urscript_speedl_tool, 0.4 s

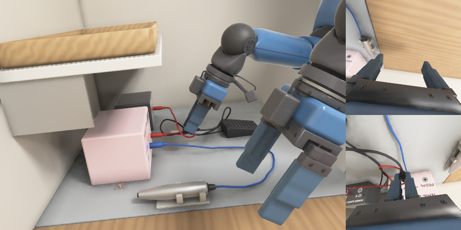R 18 257 612, -53 85 1, 0 1 -100, 13. L 90 211 294, -53 85 -1, 2 0 -100, 94. Camera 336, -3 35 94, 100 10 0

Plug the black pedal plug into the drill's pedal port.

speedl(in_tool([-0.038, 0.146, 0.074, -0.03, -0.01, -0.07]), a=5) # right
rq_move(255) # right
speedl(in_tool([0.000, 0.000, 0.000, 0.00, 0.00, 0.00]), a=5) # left
rq_move(0) # left
